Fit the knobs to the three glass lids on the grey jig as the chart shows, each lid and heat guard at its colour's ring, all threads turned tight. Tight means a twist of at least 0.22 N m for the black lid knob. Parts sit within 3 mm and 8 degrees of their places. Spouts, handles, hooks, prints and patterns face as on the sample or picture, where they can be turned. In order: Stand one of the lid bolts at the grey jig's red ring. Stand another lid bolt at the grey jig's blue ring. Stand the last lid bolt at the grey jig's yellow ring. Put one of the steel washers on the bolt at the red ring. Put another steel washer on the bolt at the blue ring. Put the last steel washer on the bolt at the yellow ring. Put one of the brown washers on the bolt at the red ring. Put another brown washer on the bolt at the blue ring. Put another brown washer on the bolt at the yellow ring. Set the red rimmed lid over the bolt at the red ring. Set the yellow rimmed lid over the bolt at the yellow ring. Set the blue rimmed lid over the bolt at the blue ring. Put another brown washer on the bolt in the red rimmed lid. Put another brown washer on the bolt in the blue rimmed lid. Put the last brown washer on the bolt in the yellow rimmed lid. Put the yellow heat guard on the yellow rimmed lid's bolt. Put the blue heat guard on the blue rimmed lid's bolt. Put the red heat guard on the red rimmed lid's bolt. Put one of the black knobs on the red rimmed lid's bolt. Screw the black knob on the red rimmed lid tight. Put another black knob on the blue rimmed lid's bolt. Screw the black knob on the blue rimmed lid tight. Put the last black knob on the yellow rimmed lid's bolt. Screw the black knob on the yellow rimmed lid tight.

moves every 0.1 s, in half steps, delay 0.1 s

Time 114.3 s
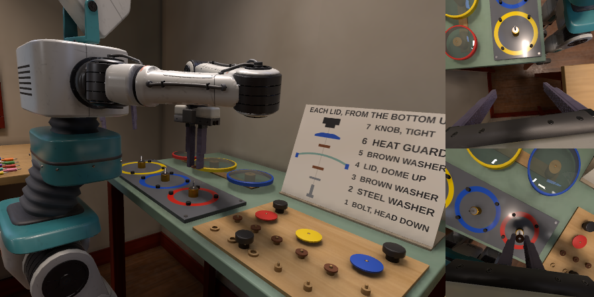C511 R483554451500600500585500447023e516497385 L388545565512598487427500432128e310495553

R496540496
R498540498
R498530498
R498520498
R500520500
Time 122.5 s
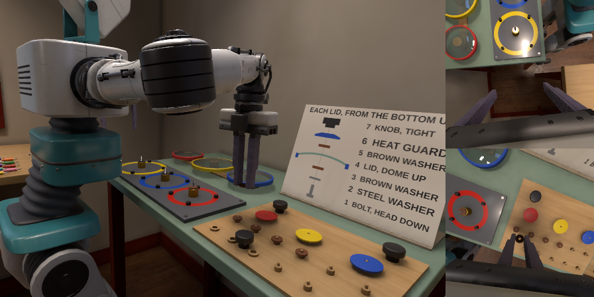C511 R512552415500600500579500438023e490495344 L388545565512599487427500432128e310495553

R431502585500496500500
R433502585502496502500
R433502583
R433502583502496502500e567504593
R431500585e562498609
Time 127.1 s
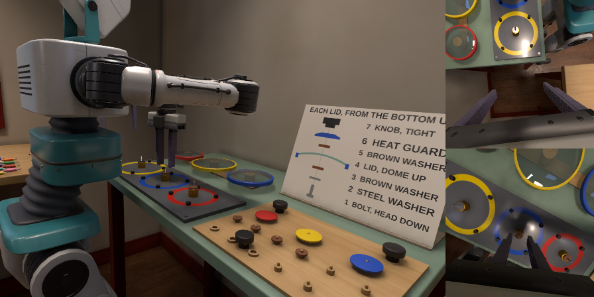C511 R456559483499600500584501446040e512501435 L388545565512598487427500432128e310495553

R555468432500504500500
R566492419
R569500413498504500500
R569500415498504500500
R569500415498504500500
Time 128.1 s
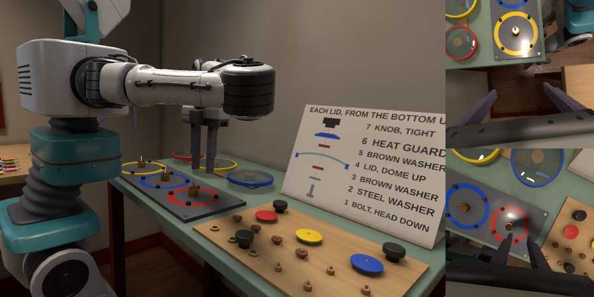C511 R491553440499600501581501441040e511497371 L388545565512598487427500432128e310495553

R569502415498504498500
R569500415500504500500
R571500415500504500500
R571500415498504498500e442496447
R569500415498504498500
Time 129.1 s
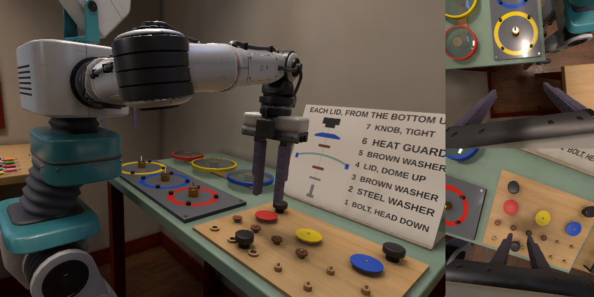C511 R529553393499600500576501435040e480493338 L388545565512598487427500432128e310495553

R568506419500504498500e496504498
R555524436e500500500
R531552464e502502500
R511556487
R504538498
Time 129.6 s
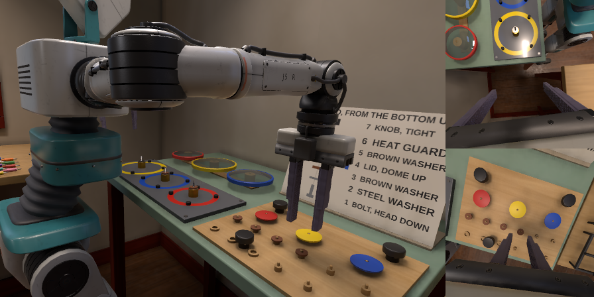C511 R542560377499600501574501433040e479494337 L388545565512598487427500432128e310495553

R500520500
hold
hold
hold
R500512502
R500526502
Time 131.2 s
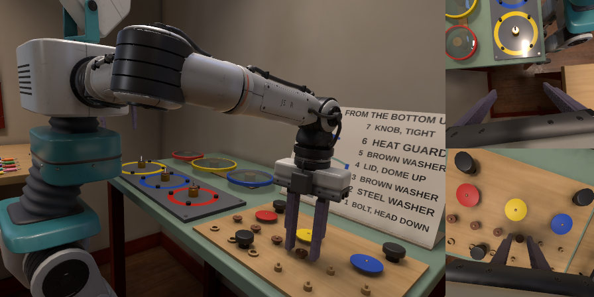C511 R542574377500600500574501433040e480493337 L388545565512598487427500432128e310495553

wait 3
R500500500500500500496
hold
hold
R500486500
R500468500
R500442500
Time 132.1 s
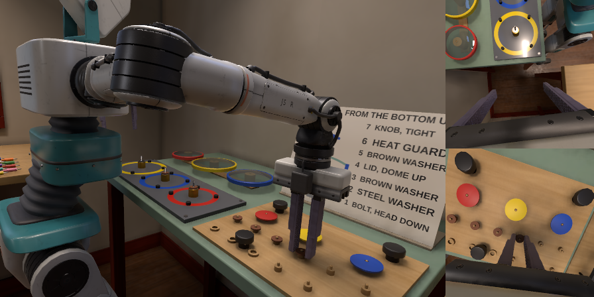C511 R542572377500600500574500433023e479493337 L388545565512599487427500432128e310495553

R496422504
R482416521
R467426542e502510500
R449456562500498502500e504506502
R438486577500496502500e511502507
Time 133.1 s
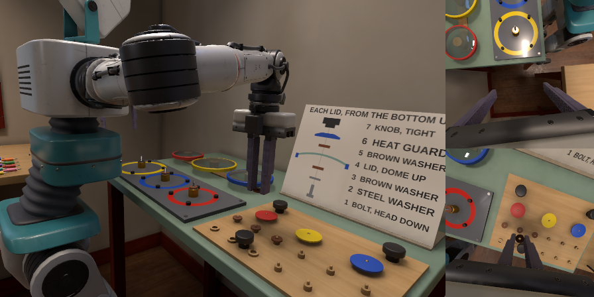C511 R521552403500600500576500435023e483494339 L388545565512599487427500432128e310495553

R433502583502496500500
R433502583
R433502583500498502500
R433502585500498502500
R433502585502496502500e569506588
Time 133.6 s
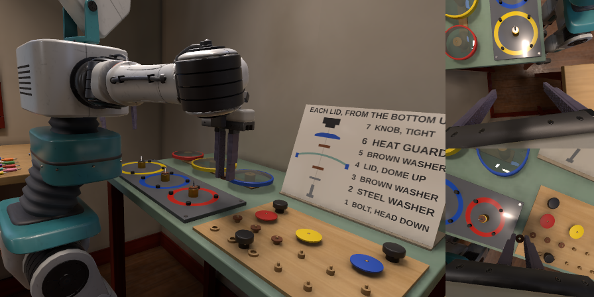C511 R501552428500600499578500437023e502497357 L388545565512599487427500432128e310495553

R433500583e565500597
R433500583502498500500
R433502583500498500500
R433502583502498502500
R433500583502496502500
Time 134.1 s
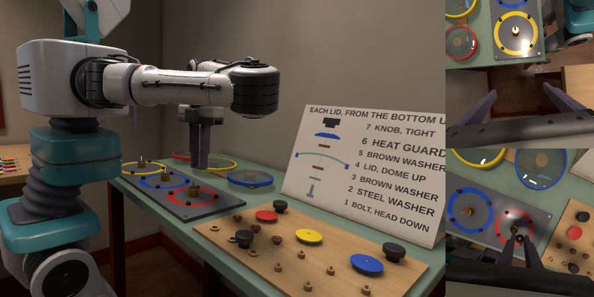C511 R482553451500600499580499439023e517498389 L388545565512599487427500432128e310495553

R433500583
R433502583502498500500
R433502583502496500500e488492623
R431500583e477488619
R431500585502498502500
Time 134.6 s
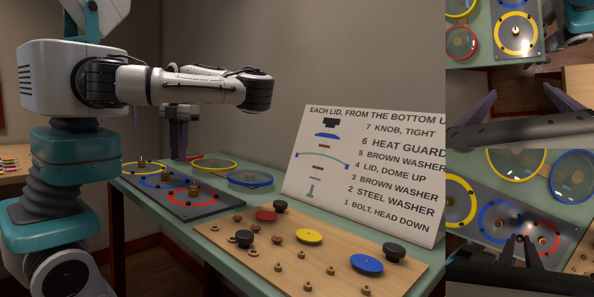C511 R466553472500600499581500442023e517497419 L388545565512599487427500432128e310495553

R433500583502496502500
R433500583502496500500
R433500583
R433502583502498500500
R433502583502496502500
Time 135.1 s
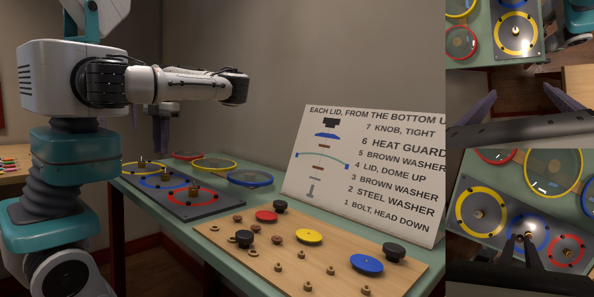C511 R445553497500600499583499444023e502495453 L388545565512599487427500432128e310495553

R433500583502496502500
R435500583502496500500
R438502579
R451502564
R466500546504498500500
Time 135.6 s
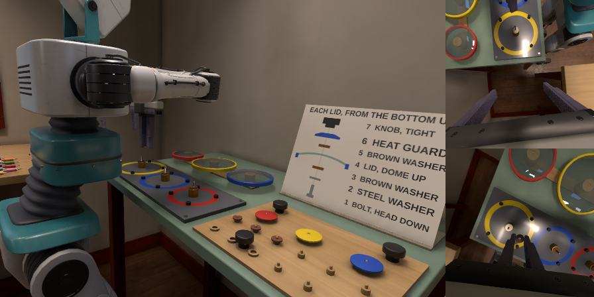C511 R429553517500600499584499446023e485495468 L388545565512599487427500432128e310495553

R484498525
hold
hold
hold
hold
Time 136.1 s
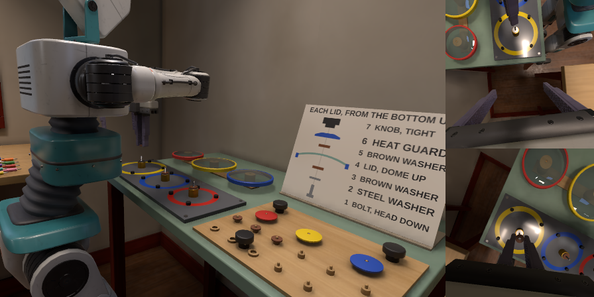C511 R424553523500600501585500447023e479494472 L388545565512598487427500432128e310495553

hold
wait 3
R498516498e500500500
R496532496
R496540496
R496540496
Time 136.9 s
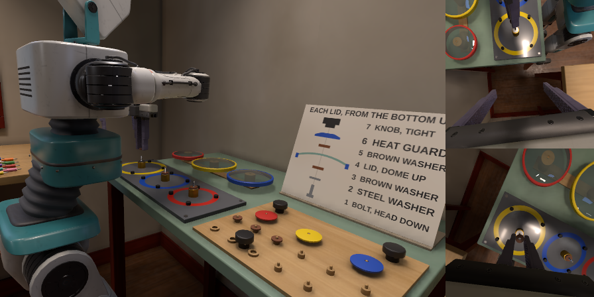C511 R424558522500600500585500447023e479495472 L388545565512598487427500432128e310496553

R498530498
R500520500
R500518500
R500522500
R500524500
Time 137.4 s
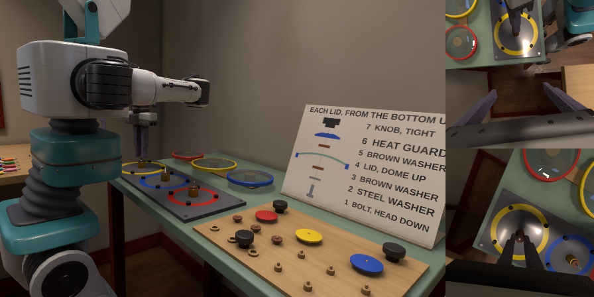C511 R423565522500600501585500447023e480499472 L388545565512598487427500432128e310496553

R500520500
R500510500
hold
hold
R500502500500500502513 L520502504500500500460
R500498500 L543506509500502500460
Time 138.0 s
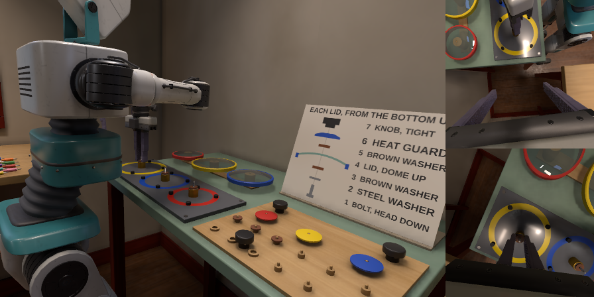C511 R423568522500600501585500447023e480502472 L388545565512598487427500432128e311496554

R500480500 L569510515500502500460
R502458502500498500540 L587510521500502500500
R511438507500492498540 L597510522500502500460
R525428512502484500528 L599512522502504498480e589502539
R539448519504476500500 L601512522e590498533
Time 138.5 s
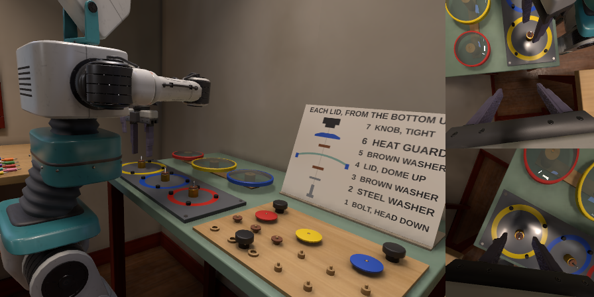C511 R425558523500600501587501450084e481495471 L410547570511598486425499434085e333497566

R548476526504468500500 L601512522502502498500
R552494528504466500500 L599514522
R552498528504466500500 L599512522500502498500
R552500528506466500500 L598512524500504498500
R552500528506466498500 L595518521
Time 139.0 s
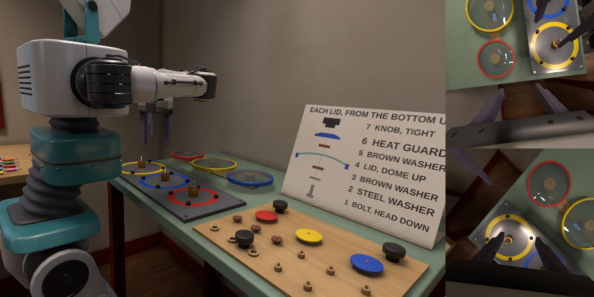C511 R438553530498600504598503478085e486495468 L437551575511598486423499436085e360498571

R552502528506466498500 L577536518502502498500
R550500528506464500500 L555552514e551510494
R550500528506464500500 L529554510e524512496
R550500528506466500500 L510544505
R548500526506466500500 L500526502502500500500
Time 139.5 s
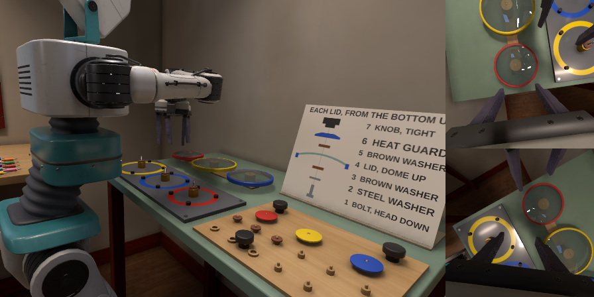C511 R453553538495599509599504512085e490495465 L453562579511598486422500437085e373502569

R550500526506466498500
R552500526506466498500e502494498 L500500500e500500500
R552500528506466500500
R550502528506464500500
R548508526506466498500
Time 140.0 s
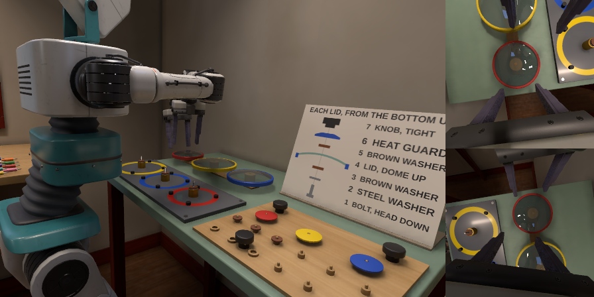C511 R465553544492599512592503540085e490495465 L453564579511599487422500437085e373502569

R546524526506468498500
R540542521504472498500
R523550514502484498500
R510544507502494500500
R504526502502498500500
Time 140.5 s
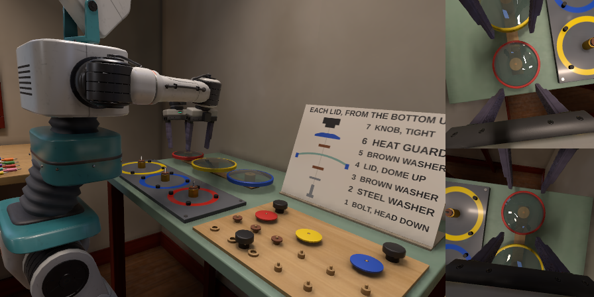C511 R476561550489599512578501563085e487499467 L453564579511599487422500437085e373502569

hold
hold
hold
hold
hold
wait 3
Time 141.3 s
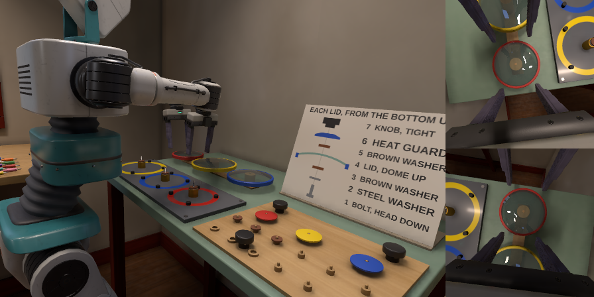C511 R476564550489598513577501563085e488501466 L453564579511599487422500437085e373502569

hold
R498520500 L500520502
R498540502 L500540502
R496542506 L504544498
R493532510 L507532492
R491518511 L509516489
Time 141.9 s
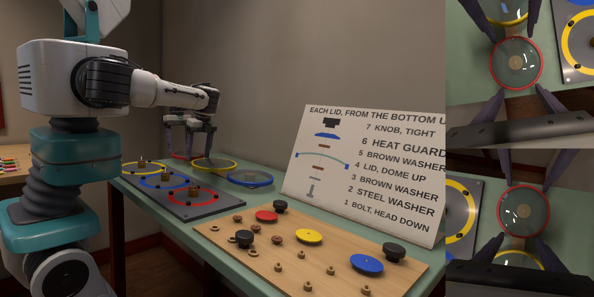C511 R475572551488598513578501563085e486505467 L453572579511599487422500437085e373506569

R491508511 L509506489
R493500508 L507500490
R493498508502500500497 L507498490
R493488508502500500509 L507490490
R493474508 L507476490
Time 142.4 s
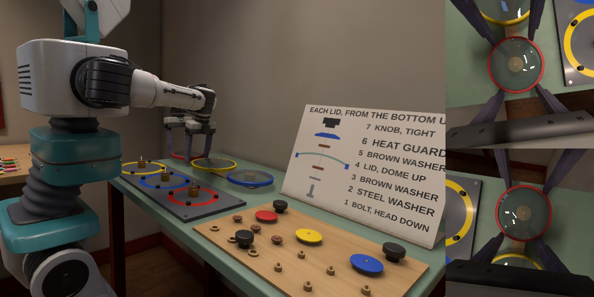C511 R475572552489599512577501563086e483505469 L454572578510599488423500437085e374506569

R492452505e506472500 L507452489
R494438498e517468491 L508438481
R498448468504500502490e551480464 L514448451
R503468436e579492434 L518468419
R506484416 L522484399
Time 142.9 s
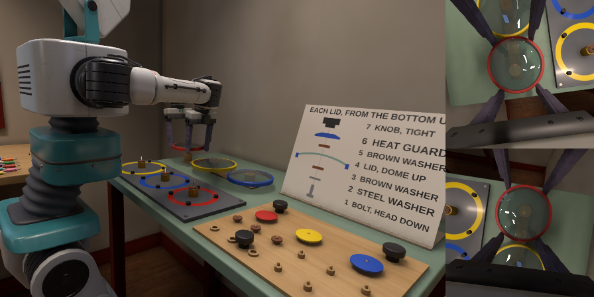C511 R476562547490599512578500563085e489500466 L455562573510599488423500436086e374502569

R507492410 L522492393
R505496410 L520496393e520498496
R503496412502500504507 L522496391e527494494
R505496410 L522496391
R505496410 L523496389
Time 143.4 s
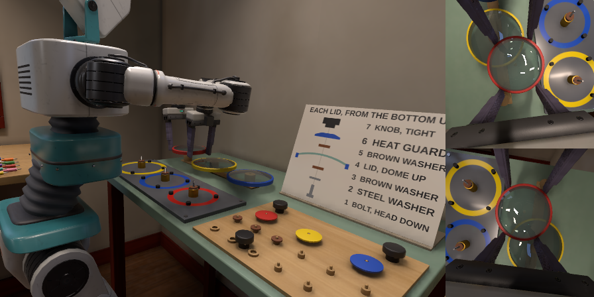C511 R481561518491599512578500563077e511502439 L459561545509599489423500436086e379501568

R505496412 L522496391
R505498410 L520498393
R505498410 L520498393
R505496410 L520496393
R505496410e511492409 L522496393
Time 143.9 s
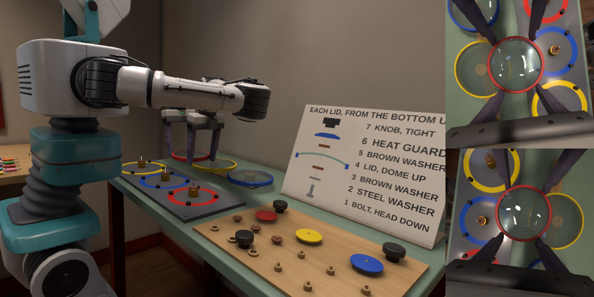C511 R484561495490599513578500562086e517503420 L463561521509599488423500436086e389502565

R505498410e506494402 L522496393
R505498410 L522496393
R505496410 L522496393e559498460
R505496410 L520496393e560496456
R505498410 L522496393e560496450
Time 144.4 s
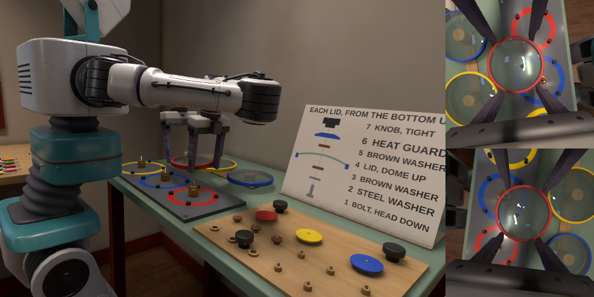C511 R488560467490599513578500562086e516501387 L467561493509599488423500436086e408501553

R505500410 L522498393
R505498410 L522496395
R505500412 L520500397
R504506420 L520504403
R500520446 L515518431
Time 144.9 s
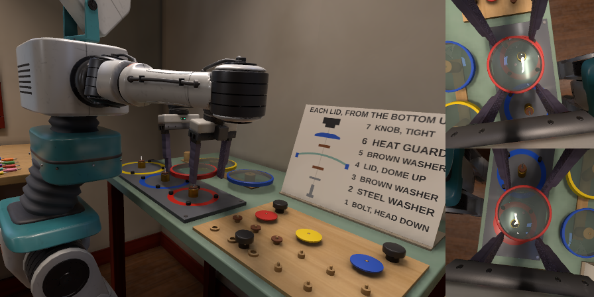C511 R492561444490599513578500562086e507499363 L471561470509599488423499436086e420501541

R494530475 L511528461
R492522495 L508520481
hold
hold
L507496490
hold
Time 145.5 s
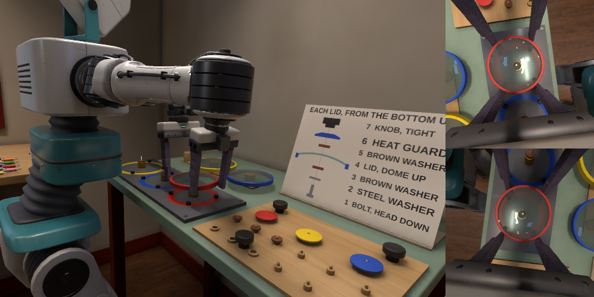C511 R493566438490599512578500562086e500497354 L472566463509599488423499436086e424504534

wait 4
R490508505 L505506490
R488516505 L505514490
R488516505 L505514490
R489512507 L505510490
R489510507 L507508490
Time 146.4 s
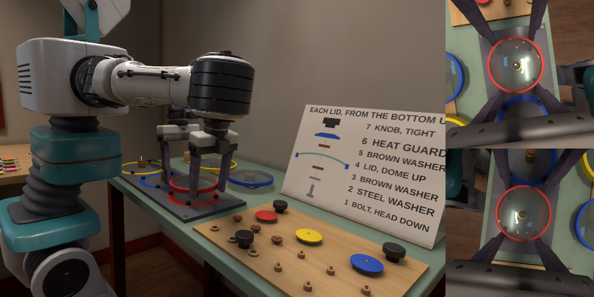C511 R493568437490599512578500562086e500498354 L471569463509599488423499437086e424505534

R489510507 L507506490
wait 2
R491498507
hold
L507498492
R489506507 L507504492
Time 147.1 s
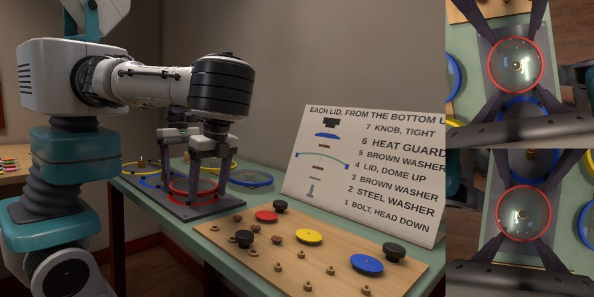C511 R493570437490599512578500562086e500498354 L471571463509599488423499436086e424506534

R489512507 L507510492
R491514507 L507512490
R492514505504496504509 L505512492498502496509
R496508502 L500506498
R500498494502498502500 L496494504496502496500
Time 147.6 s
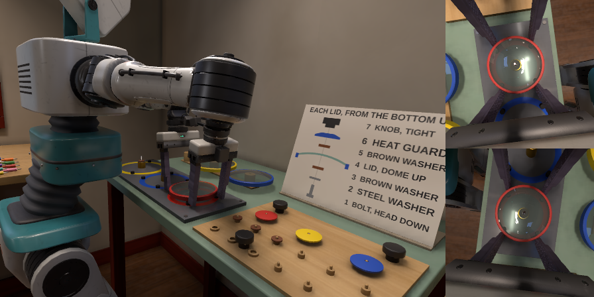C511 R493574437490599513578500562086e500498354 L471574463510599488423500437086e424508535

R503480492 L495474508e493480517
R504458494 L495450508e497466514
R504430498 L499420510
R503412508500500500490 L502406520500500500490
R509424539 L506428553
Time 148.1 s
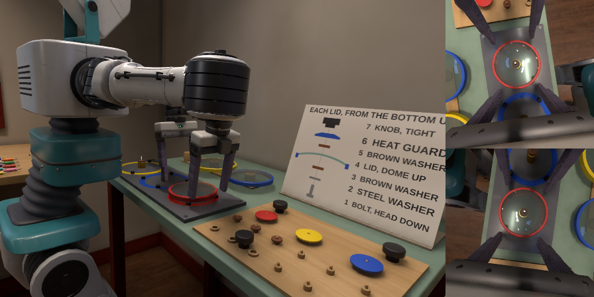C511 R493565436489599513578500563095e498497352 L470563465511598486422500437095e423502537

R517450571e560504577 L509462587
R523476592e565506597 L514486607
R524492600e558506605 L513498611
R524500600 L512502609
R524500600 L512500609
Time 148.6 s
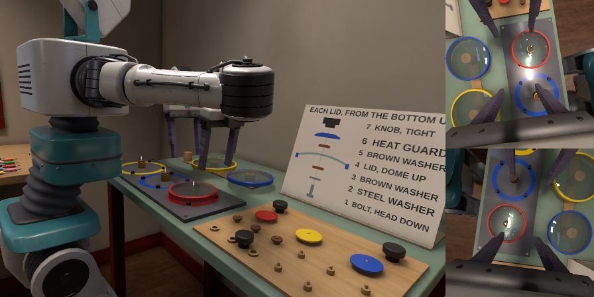C511 R499553458489599513578501563085e514499378 L473553490511598486422500437085e410498552

R524500602 L514500609
R524502602 L514500609
R524502602 L513500611
R526500602 L513500611
R526502600e497496594 L512502609
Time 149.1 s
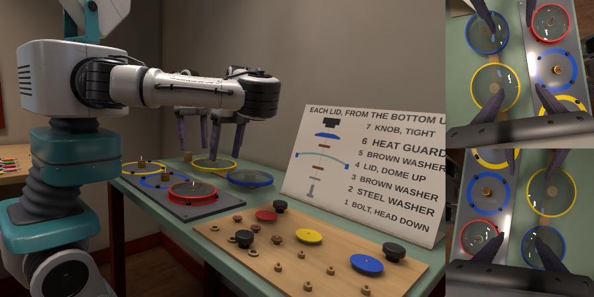C511 R505553486488599512578501563085e519500407 L477553521511598486422500437085e400499559

R527506596e493492588 L512506605
R522526582 L511524591e492508505
R517546562 L509542571e492516503
R511550535 L507548543e496512502
R505546512 L501550516e500520500
